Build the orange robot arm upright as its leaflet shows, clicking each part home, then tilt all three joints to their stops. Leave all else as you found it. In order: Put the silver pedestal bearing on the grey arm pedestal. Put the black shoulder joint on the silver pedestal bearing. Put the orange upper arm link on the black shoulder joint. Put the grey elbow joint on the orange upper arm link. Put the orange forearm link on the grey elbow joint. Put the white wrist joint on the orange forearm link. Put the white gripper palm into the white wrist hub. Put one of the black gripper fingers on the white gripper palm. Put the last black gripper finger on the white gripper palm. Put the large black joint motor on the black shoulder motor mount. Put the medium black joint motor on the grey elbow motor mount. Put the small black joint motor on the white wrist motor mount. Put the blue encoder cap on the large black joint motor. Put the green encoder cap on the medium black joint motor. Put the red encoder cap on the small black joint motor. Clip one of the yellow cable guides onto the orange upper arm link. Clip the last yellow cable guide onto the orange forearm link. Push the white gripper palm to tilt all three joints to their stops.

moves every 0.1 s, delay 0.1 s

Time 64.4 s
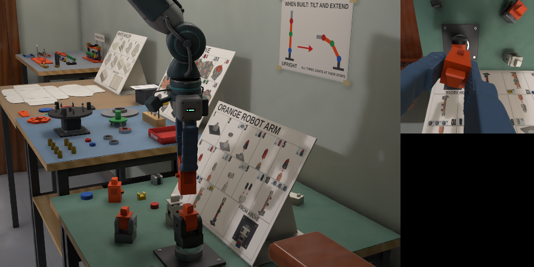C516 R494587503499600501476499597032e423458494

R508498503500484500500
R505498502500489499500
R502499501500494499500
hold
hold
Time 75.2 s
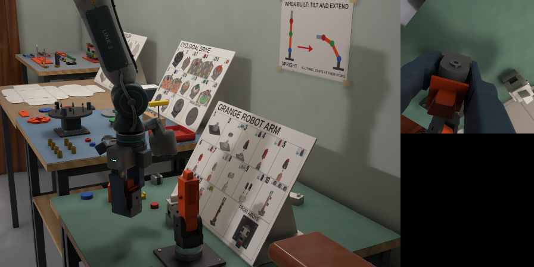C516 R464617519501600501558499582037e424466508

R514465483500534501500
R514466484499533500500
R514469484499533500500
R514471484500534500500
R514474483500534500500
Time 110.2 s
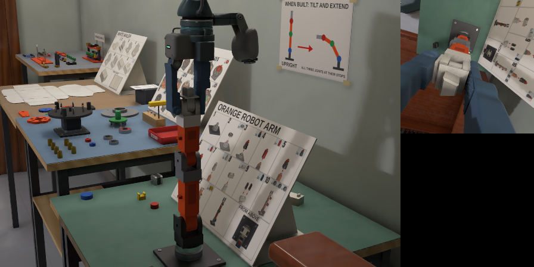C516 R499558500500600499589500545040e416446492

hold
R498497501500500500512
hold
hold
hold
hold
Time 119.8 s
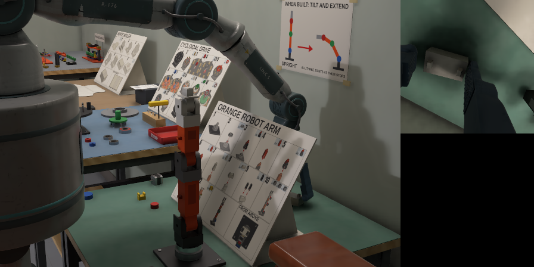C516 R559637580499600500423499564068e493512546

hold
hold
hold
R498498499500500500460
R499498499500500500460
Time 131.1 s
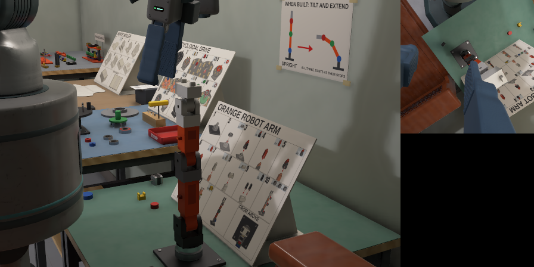C516 R484538485486597518542489590067e430404491

R490540476500528511500
R491546480499522509500
R493549486499516507500
R495551492499511504500
R497552495498506502500
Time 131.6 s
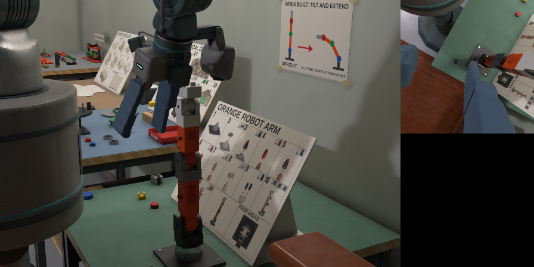C516 R480562474479594527576499565067e452416477

R497552498
R498552500
R499552500
R499552500
R498552500
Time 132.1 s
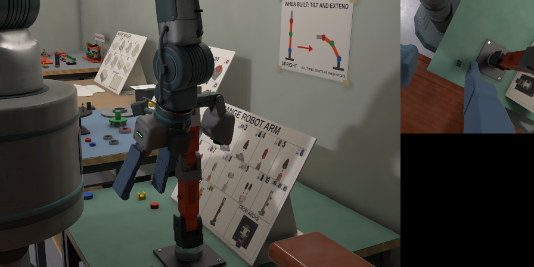C516 R479591473478594527578501562067e473435466

R498550500
R499545500
R499538500
R498528500
R499519500
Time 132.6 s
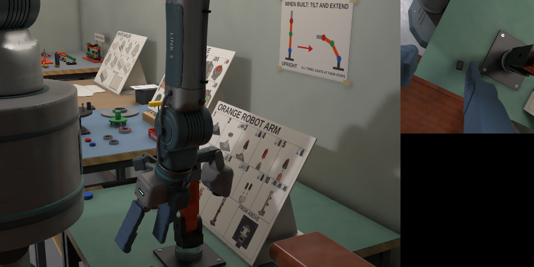C516 R479615473478594527578500562067e487459459

R499509500
hold
hold
hold
hold
R499508502500499500460
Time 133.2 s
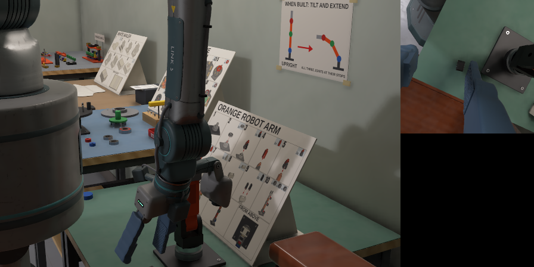C516 R479619473479594527578500562067e489464458

R498518504
R498523504500498500500
R498522502
R498519501
R498515500500500499500
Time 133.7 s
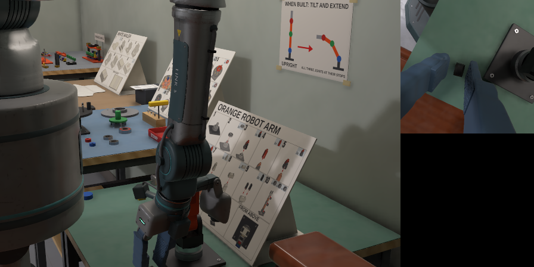C516 R479629474478594526577500564027e492473458

R498512499
R497509499
R498504499
R498500500
hold
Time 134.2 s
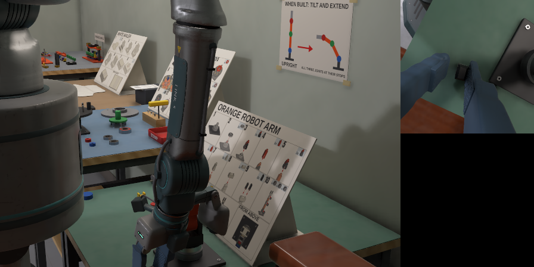C516 R478634474478594526577500564027e493479457

hold
R499499501500500500473
hold
hold
hold
hold
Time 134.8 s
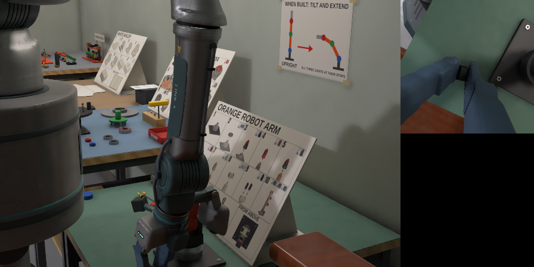C516 R478634474478594526577500564013e493479457

hold
R500489501500499499500
R504477502501498499500
R513467505502494498500
R520462508503490497500
R525458511503487495500
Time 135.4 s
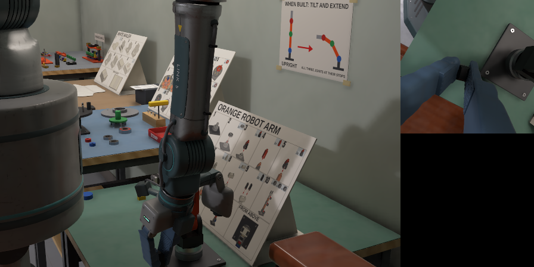C516 R482624475479594527573497569013e492471459

R526456512504486495500
R525455512504486495500
R524455512503485495500
R523454513502484496500
R522454514502484496500
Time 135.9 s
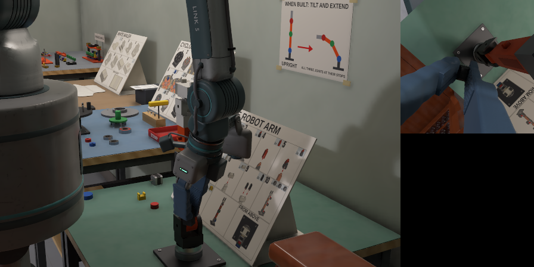C516 R496601481481595526551487585013e486450471

R520453514502483496500
R518452515501483496500
R516451515500482497500
R514451515500481498500
R511451515499481499500
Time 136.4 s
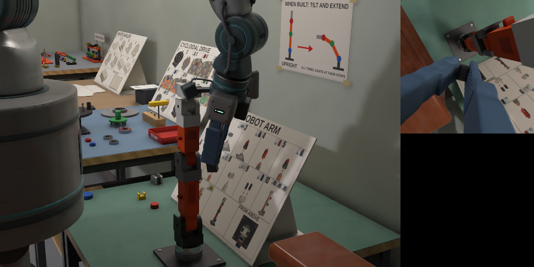C516 R506576488480596520521484597013e476433483

R507450515498480500500
R503449515497479501500
R499449514496478502500
R494449512494479503500
R490450511493479504500
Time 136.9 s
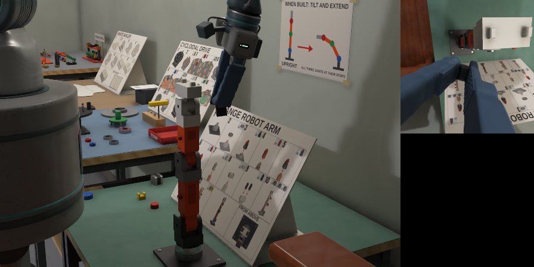C516 R509550495474596505483490598013e462420495

R487456508493482504500
R487463505494485504500
R489472502495489503500
R492481501496493503500
R495490500498497502500
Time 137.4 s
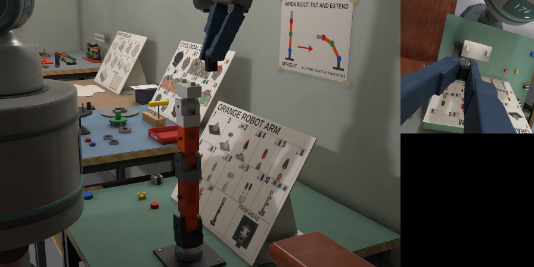C516 R504531498470595487458499591013e449411501

R497496500
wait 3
R499499501
hold
R498499501
R498499501
hold
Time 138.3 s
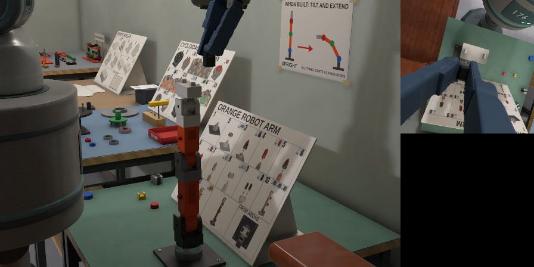C516 R503529498469594485456499590013e448411502

hold
R492502497500499500500
R486505494
R481507491
R481508491
R486510493
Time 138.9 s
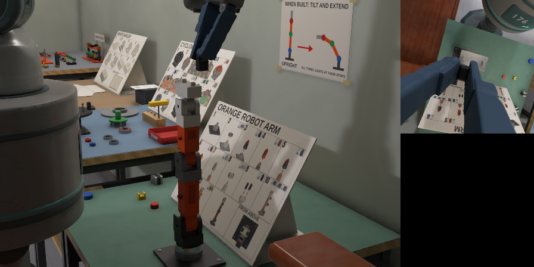C516 R499531496469594485455499589013e446410501

R493510497499500500500
hold
R499501501
hold
hold
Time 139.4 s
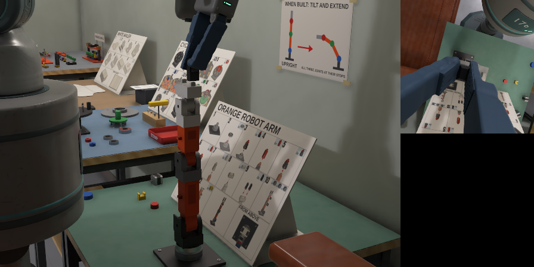C516 R495536495469594485455500589013e446410501

R499500500
R499503500
R498504500
R498504500
R498507500
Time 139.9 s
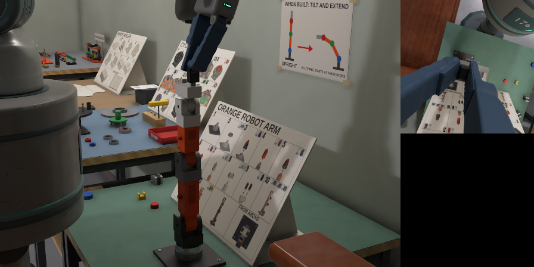C516 R495536494469594485455500589013e447410501

R498509501
R498511501501500500500
R498499500
R498499500501500500500
hold
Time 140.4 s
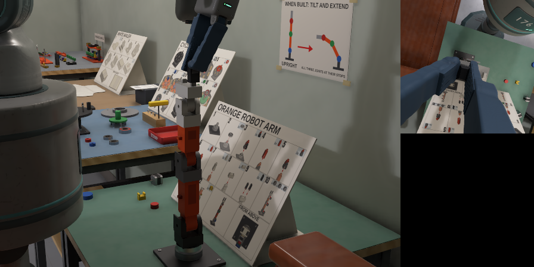C516 R496536494469594485455500589013e447411501

hold
hold
hold
R497498500
R497497500
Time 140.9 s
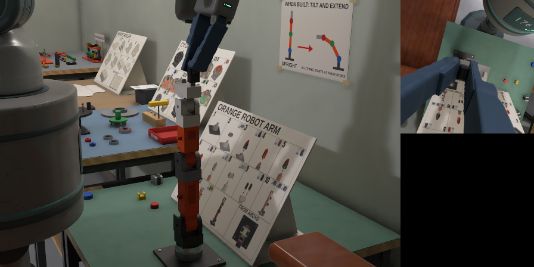C516 R496536494469594485455500589013e447410501

hold
hold
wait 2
R499500501
R499501501
R498501501
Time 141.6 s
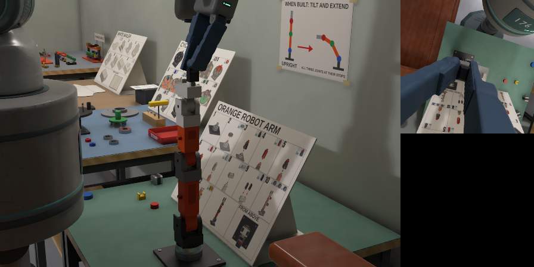C516 R495536494469594485455500589013e446410501

R498501500
R498502500
R499502500
R499502500
R499501500
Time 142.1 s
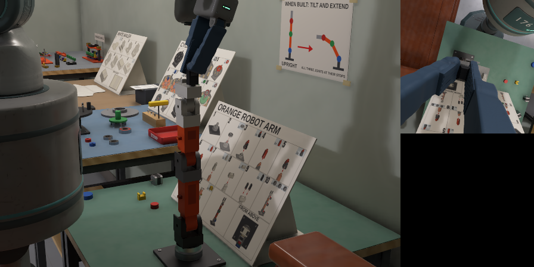C516 R495538494469594485455500589013e447411501

R498502500
R498502500
hold
R499502501
hold
R498502500
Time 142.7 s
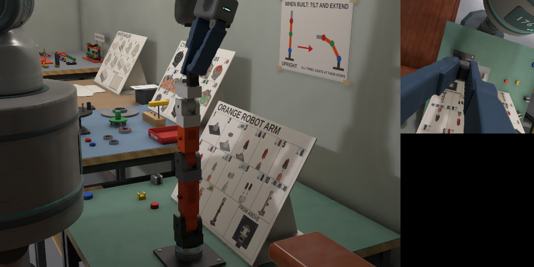C516 R495538494469594485455500589013e448411501

R498502499
R498502499
R497502499
hold
R497501500
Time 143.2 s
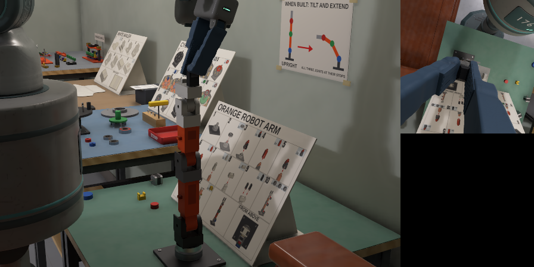C516 R495538494469594485455500589013e448411501

R497501501
R497502501
R498502501
R499502501
R500502501
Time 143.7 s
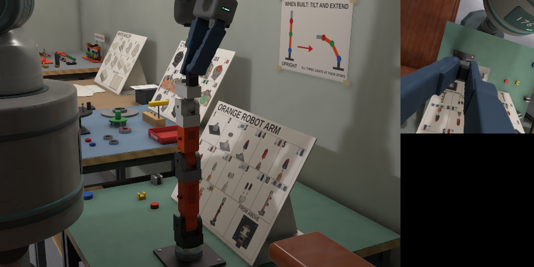C516 R495538494469594485455500589013e447411501

R500501500
R499502499
hold
R498501499
R499501498
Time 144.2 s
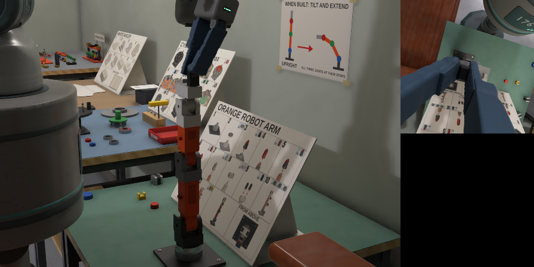C516 R495538494469594485455500589013e448411501

R499502498
R498502498
R497502498
R497501498
R497502497
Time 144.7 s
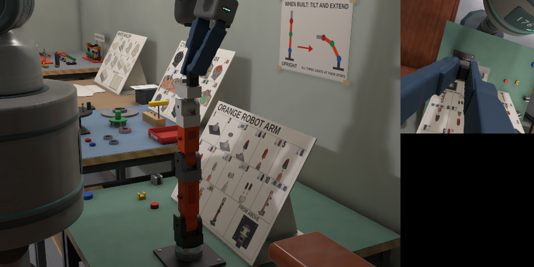C516 R495538494469594485455499589013e447411501

R496502498
R496502499
R496501499
R496502499
R495502500
R496502501
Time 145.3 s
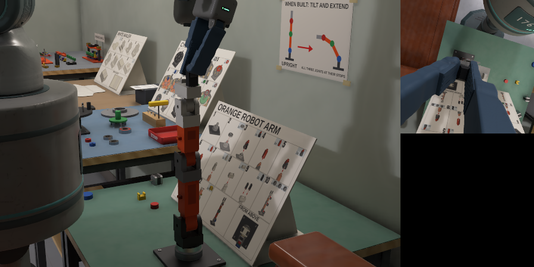C516 R495538494470594485455500589013e447410501

hold
R497502501
R497502502
R498502502
R499502502
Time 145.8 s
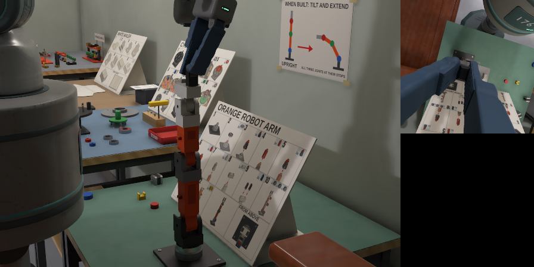C516 R495538495470594485455500589013e447410501

R499501501
R500502501
R500502500
R500502500
R500501499
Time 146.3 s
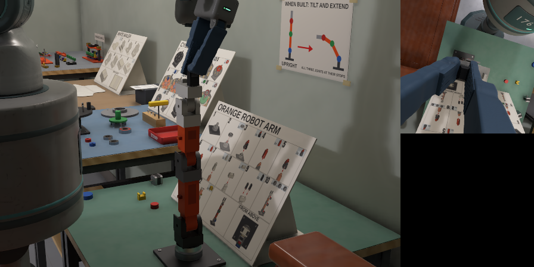C516 R495538495469594484455500589013e448411501

hold
R500502499
R500502498
hold
R500501497
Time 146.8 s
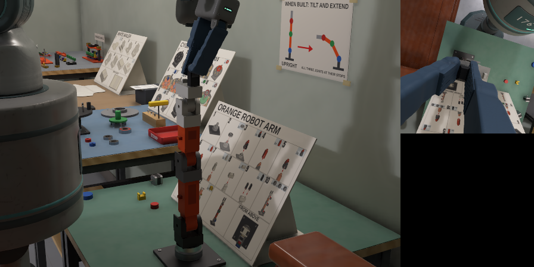C516 R496538494469594485455500589013e448411501

hold
R499502497
R499502496
R499502495
R498501495
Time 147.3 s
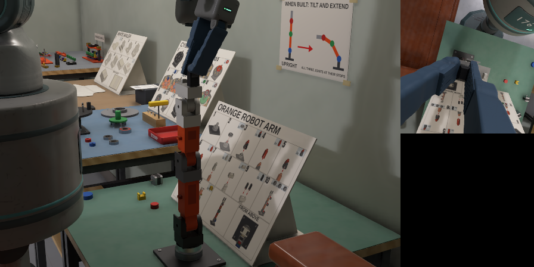C516 R495538494469594485455499589013e448411501

hold
R497502495
R497502496
R497502498
R498502499
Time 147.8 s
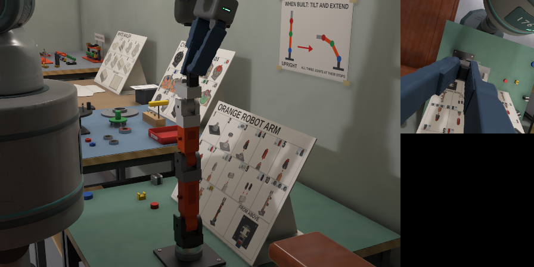C516 R495538494470594486455499589013e447411500

R498502500
R498502501
R498502502
hold
hold
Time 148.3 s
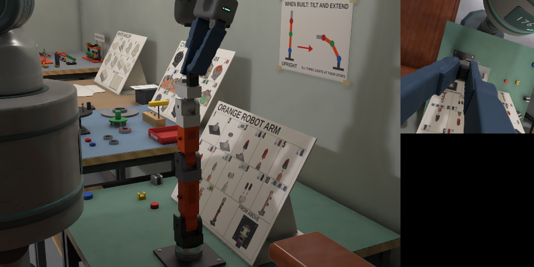C516 R495538494469594485455500589013e448411501

R498502501
R497501501
hold
R496502501
R496502501
R496502501
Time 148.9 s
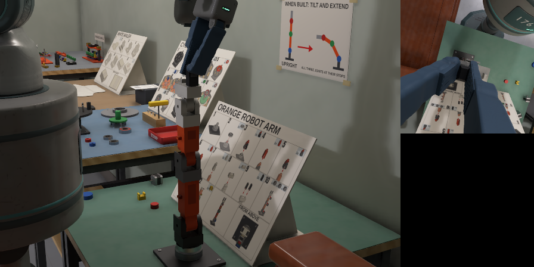C516 R495538495469594485455500589013e447411501

R496502502
R496501503
R495502503
hold
R497502502
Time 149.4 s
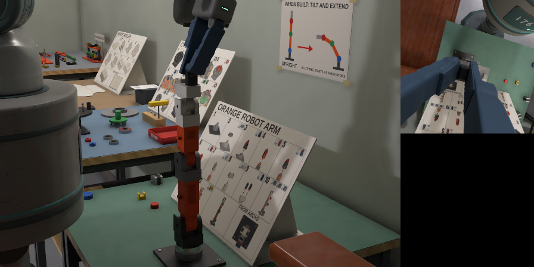C516 R494538495470594484455500589013e447410501

R497501502
R497501503
R498502503
R499502502
R499502502
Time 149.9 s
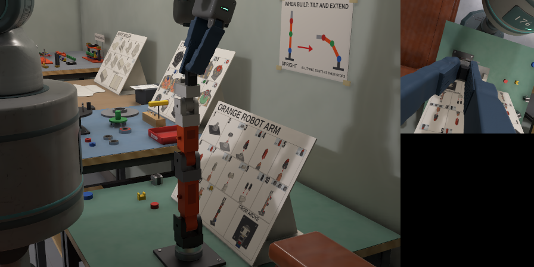C516 R495538496469594484455500589013e447411502

R499502502
R500501502
R501502502
R501502502
R501501503
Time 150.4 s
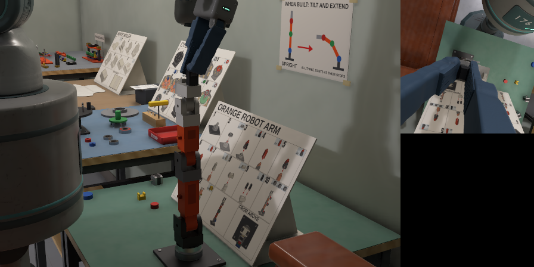C516 R495538496469594484455500589013e448411502

R502501502
R503502502
R504502502
R504501501
hold
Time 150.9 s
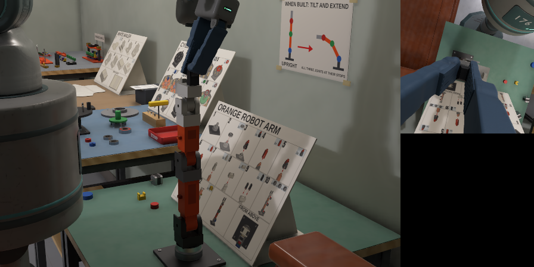C516 R495538496468593484455500589013e449412502

R502501500
R500501500
R498501500
R497501500501501499500
R497501499
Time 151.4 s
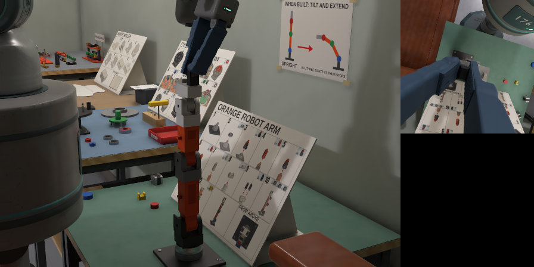C516 R495538496469594484455500589013e448411502

R496501499
hold
hold
hold
R498502499
R499502498
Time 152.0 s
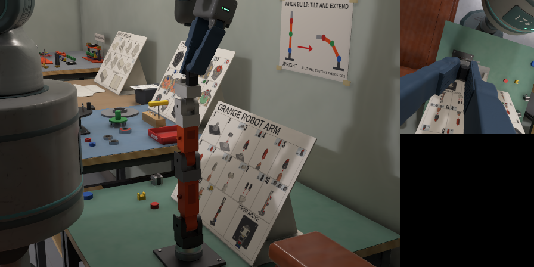C516 R495538495469594485456500590013e448411501

hold
R499501499
R499501498
R498502497
R498502497
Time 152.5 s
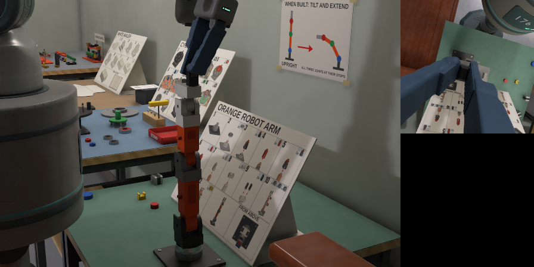C516 R495538495469594486456499590013e448411501

hold
R497501498
hold
R496502498
R496502497
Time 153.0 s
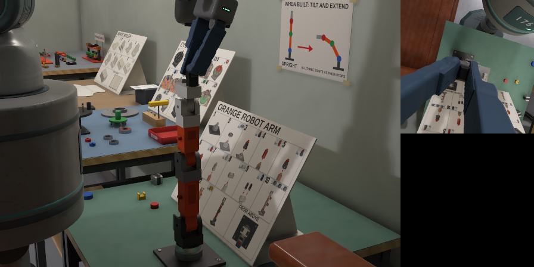C516 R495538494469594486456499590013e447411500

R495502497
hold
R494502496
R493502496
R492502496
